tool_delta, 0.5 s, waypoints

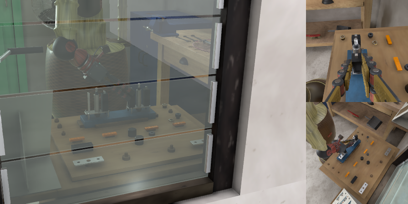R -86 477 1407, 71 64 30, 38 1 -92, 20. Base. Camera 596, 1 34 94, 100 -2 0

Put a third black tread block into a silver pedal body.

R500500500500500500511 B500500500
